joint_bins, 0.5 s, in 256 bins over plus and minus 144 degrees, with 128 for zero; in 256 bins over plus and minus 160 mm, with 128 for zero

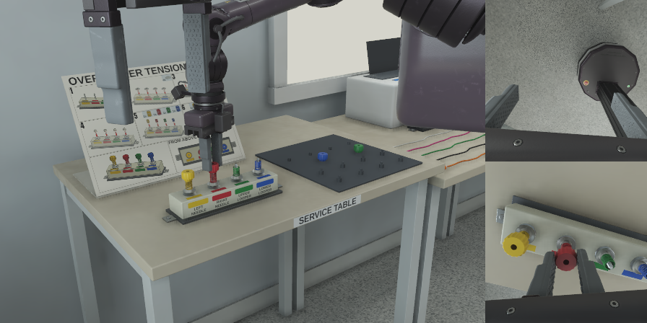R joints 91 22 -106 80 -75 4 156, 530 -103 951, 0 0 -100, -14 -99 0, 25. L joints 28 138 -10 131 -77 47 119, 286 394 1221, 0 0 -100, 0 -100 0, 110. Torso joints 807. Base. Camera 37 742 1308, 42 -84 -34, -90 -43 -3

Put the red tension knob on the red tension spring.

128 128 128 128 128 128 128 83 128 128 128 128 128 128 128 255 128 128 128 128
